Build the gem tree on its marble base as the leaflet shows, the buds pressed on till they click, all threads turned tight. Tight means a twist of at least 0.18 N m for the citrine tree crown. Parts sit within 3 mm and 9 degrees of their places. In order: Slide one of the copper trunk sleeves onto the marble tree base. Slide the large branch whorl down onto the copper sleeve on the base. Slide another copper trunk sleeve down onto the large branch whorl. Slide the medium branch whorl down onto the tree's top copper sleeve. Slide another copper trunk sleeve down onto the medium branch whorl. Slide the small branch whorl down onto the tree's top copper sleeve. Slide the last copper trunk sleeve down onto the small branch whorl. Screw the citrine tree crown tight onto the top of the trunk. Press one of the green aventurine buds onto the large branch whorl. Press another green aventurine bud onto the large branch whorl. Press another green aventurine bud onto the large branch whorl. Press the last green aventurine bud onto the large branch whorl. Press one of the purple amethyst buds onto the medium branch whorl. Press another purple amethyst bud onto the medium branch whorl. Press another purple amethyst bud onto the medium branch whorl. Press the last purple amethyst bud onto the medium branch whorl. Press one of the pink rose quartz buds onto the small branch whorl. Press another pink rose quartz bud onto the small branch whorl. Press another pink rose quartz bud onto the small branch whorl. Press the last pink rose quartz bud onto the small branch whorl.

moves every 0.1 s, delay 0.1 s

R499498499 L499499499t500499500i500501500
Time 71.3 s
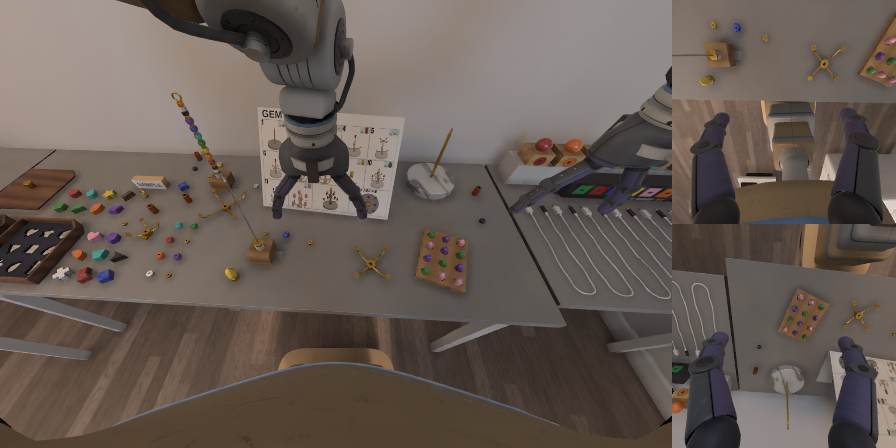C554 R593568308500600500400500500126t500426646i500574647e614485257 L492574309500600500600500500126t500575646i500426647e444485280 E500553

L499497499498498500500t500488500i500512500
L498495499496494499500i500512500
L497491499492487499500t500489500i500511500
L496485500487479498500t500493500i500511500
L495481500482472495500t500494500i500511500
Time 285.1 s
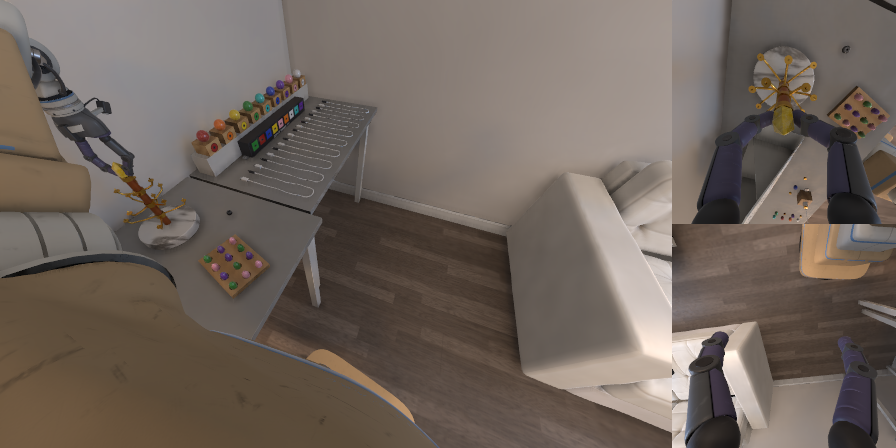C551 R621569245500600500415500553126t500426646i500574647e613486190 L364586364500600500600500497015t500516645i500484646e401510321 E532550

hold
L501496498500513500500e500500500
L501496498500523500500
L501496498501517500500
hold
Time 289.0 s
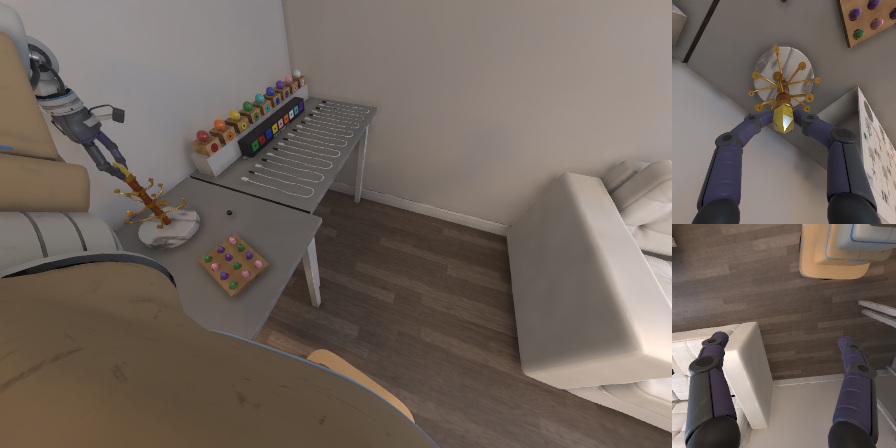C551 R621569245500600500415500553126t500426646i500574647e613486191 L363585364500600499541500409018t500517646i500483647e400511321 E532550

Lt500471483i500542472
L501498498501488500500t500470483i500542472
L501498498501466500500
L500497499500451500500t500471484
L500497499500447500500
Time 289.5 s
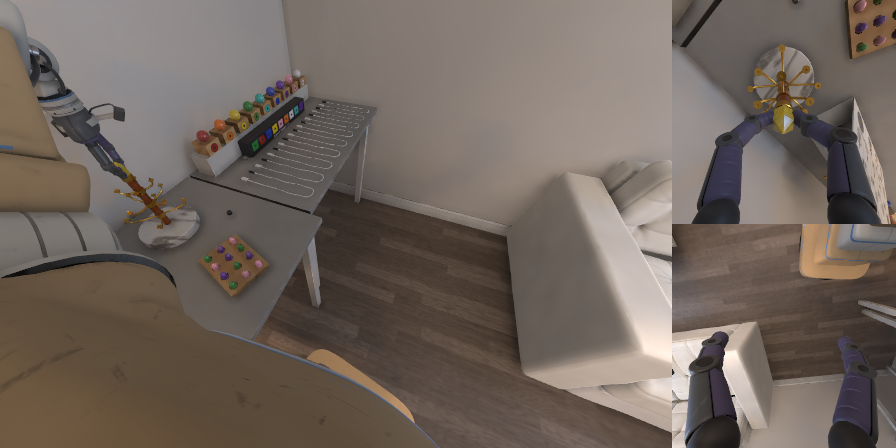C551 R621569245500600500415500553126t500426646i500574647e613486191 L364586364500600500568500426015t500515645i500484646e402508321 E532550

L500498498500444500500
L500498498500445501500
L500498498500445501500
L500498498500445500500
L500498498500445500500
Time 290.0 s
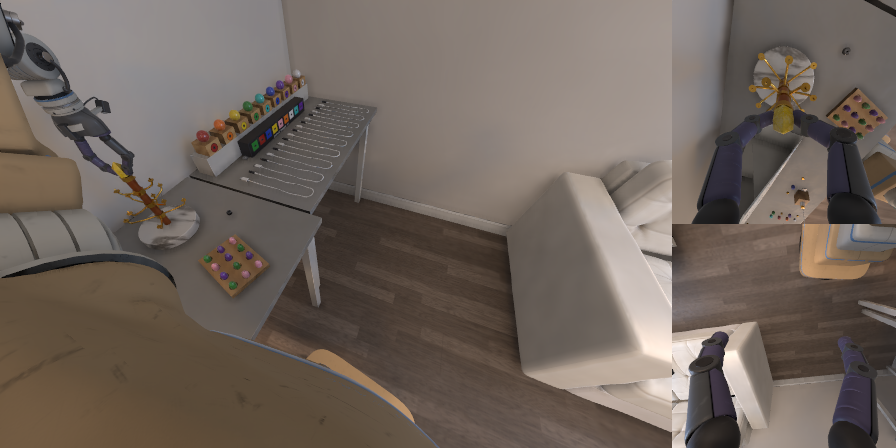C551 R621569245500600500415500553126t500426646i500574647e612486191 L363586364500600500595500530015t500515645i500484646e403503319 E532550

L501498498500446500500
L501498498500445501500
L501498498500444501500
L501498498500445500500
L501498497500446500500
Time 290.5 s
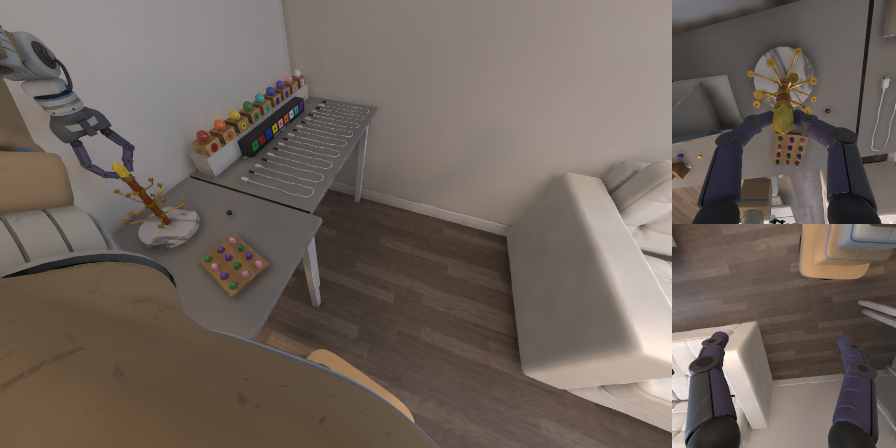C551 R621569245500600500415500553126t500426646i500574647e613486191 L363586364500600500524500597015t500515645i500484646e403500317 E532550

L501498498500446500500
L501498498500446500500
L501498498500446500500
L501498498500445501500
L502498498500445501500
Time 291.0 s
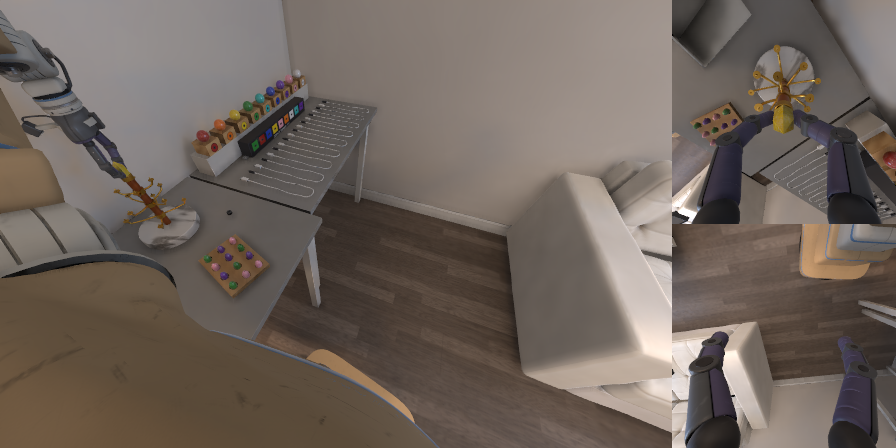C551 R621569245500600500415500553126t500426646i500574647e613486191 L363586364500600500429500570015t500515645i500484646e402499314 E532550

L502498498500446500500
L502498498500445499500
L501498498500446500500
L501498499500446500500
L502498499500446500500e500502502
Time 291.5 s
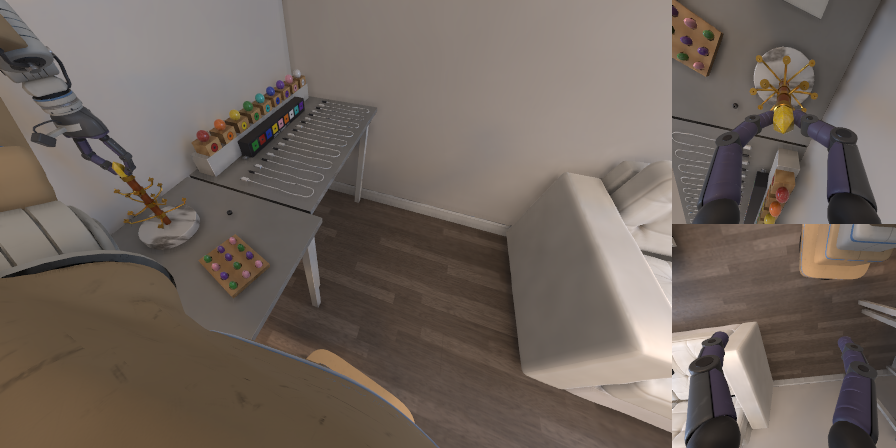C551 R621569245500600500415500553126t500426646i500574647e613486191 L364586364500600500403500475015t500515645i500484646e399500314 E532550

L501498499500459500500
L501498499500481500500
L501498499501495500500
hold
hold
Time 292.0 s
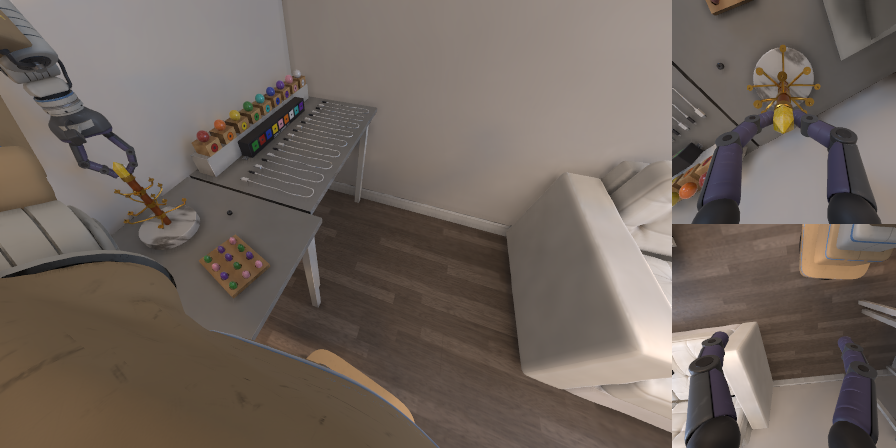C551 R621570245500600500415500553126t500426646i500574647e613487191 L364586364500600500420500441015t500515645i500484646e399500313 E532550

Lt500484493i500524489
Lt500501500i500501500
Lt500502500i500498500
Lt500503500i500496500
Lt500509500i500490500
Lt500510500i500490500
Li500493500
Lt500503500
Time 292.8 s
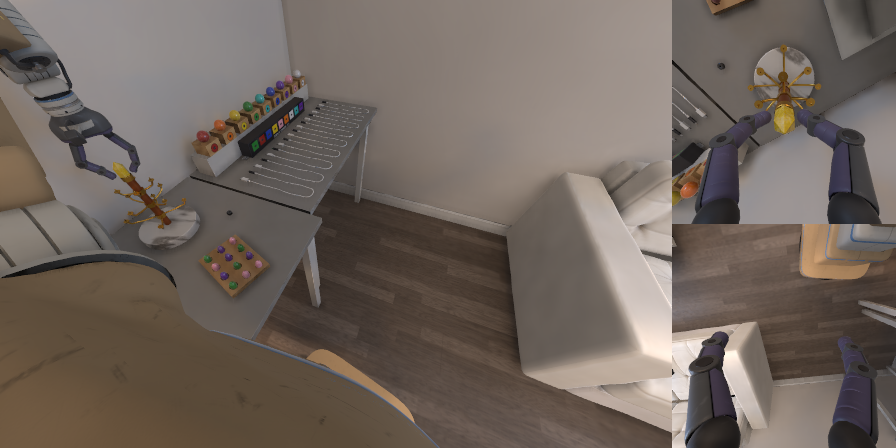C551 R621570245500600500415500553126t500426646i500574647e613486191 L364586364500600500419500441036t500527646i500474646e399500314 E532550

hold
Lt500499500
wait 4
L500499499
hold
hold
hold
L501495498
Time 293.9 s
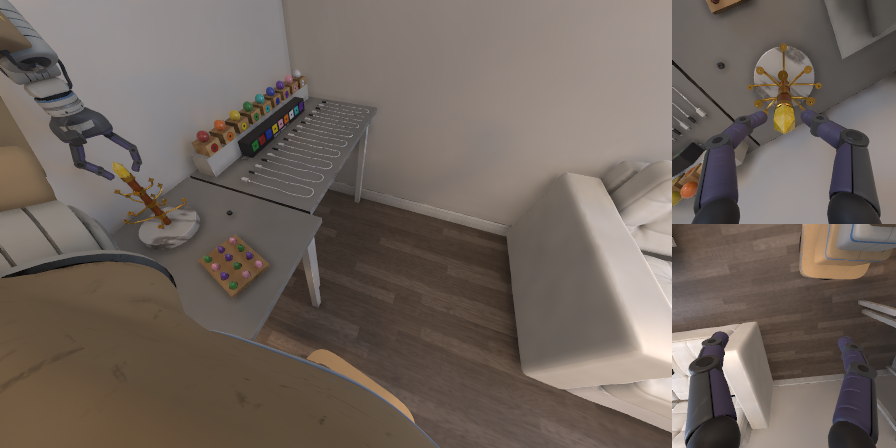C551 R621570245500600500415500553126t500426646i500574647e613486191 L363586364500600500419500442039t500528646i500473646e399501314 E532550

L501491498
L500485498
L500480498
L500479498
L501480499
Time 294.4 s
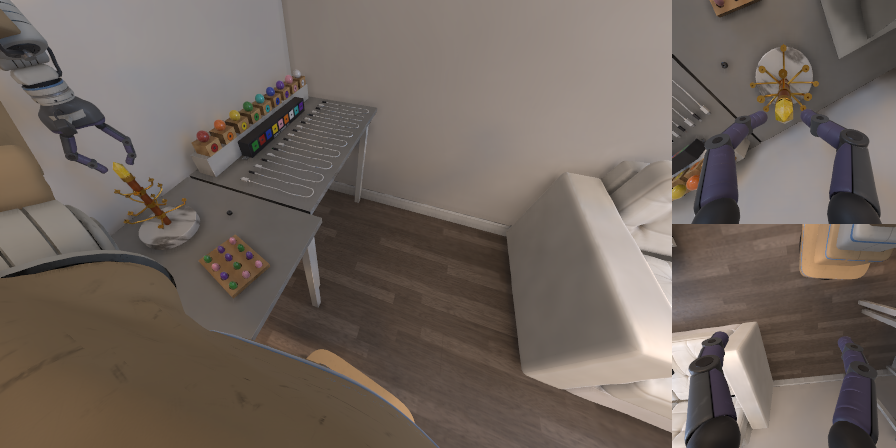C551 R621570245500600500415500553126t500426646i500574647e613486191 L363579364500600500419500442039t500528646i500473646e400497313 E532550

L501484499
L500488498
L500494498
hold
hold
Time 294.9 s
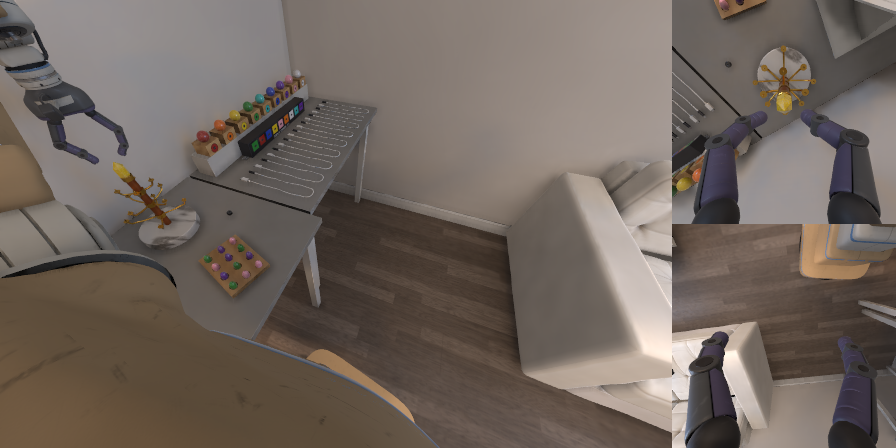C551 R621570245500600500415500553126t500426646i500574647e613486191 L363574364500600500419500442039t500528646i500473646e402496312 E532550

hold
L503500494499503500500t500496500i500504500
L507504488499507499500t500493499i500511498
L512511482498512499500t500497500i500504500
L515518477497517499500t500492498i500512497e505488493
L517527476497517499500t500501501i500498501e508491499
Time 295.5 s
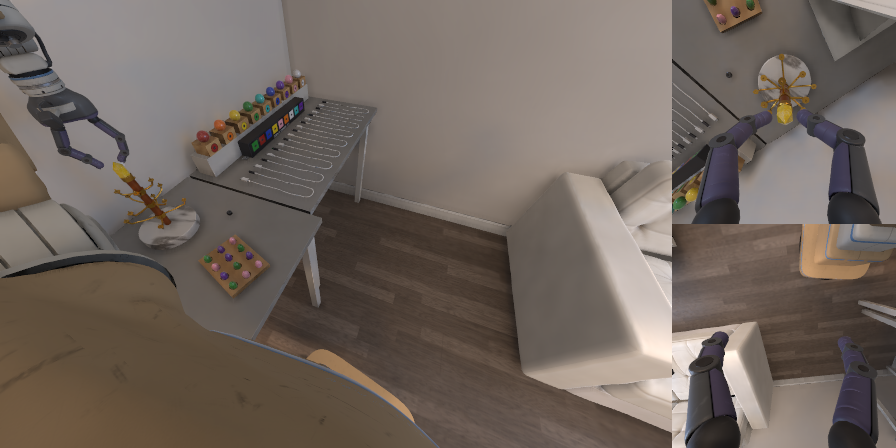C551 R621570245500600500415500553126t500426646i500574647e613486191 L367578359501600498412500453027t500523645i500479646e403492309 E532550

L516535477497512498500e508499505
L513542480498503499500e505507510
L510544484500494500500e503512513
L506540488503487501500e501513513
L503533492504484501500e499513511
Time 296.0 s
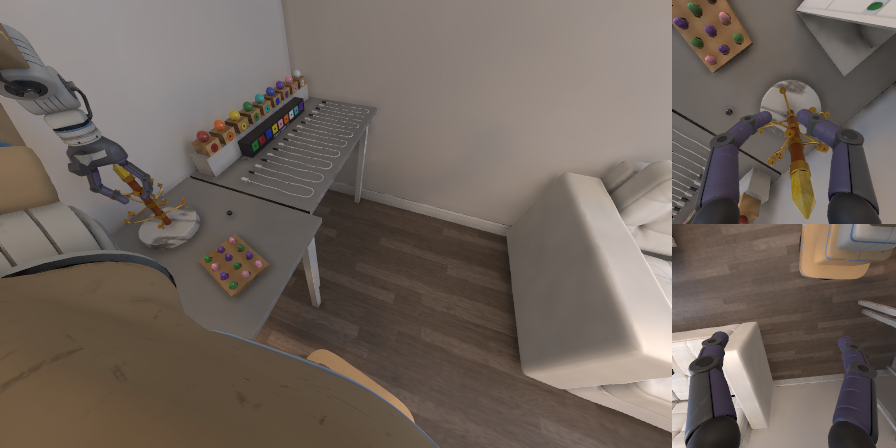C551 R621569245500600500415500553126t500426646i500574647e613486191 L374602349501600495410499457029t500523646i500478646e405495314 E532550

L502523496504486501500e500510508
L501513498503490502500
L501505499502494501500
hold
hold
